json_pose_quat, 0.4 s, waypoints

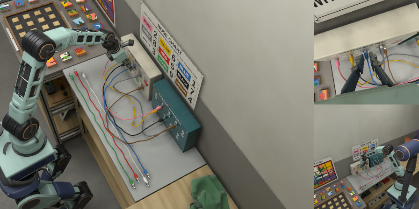R 624 109 154, 42 -4 -91, -11 -99 0, 21. Base. Camera -12 -875 1543, 37 42 -83, 81 -58 6
{"arm": {"position": [0.624, 0.109, 0.154], "rotation": [0.011, 0.975, -0.052, 0.216], "gripper": 0.021}, "base": [0.000, 0.000, 0.000]}

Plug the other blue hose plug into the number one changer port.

{"arm": {"position": [0.579, 0.044, 0.187], "rotation": [0.027, 0.968, -0.130, 0.213]}}
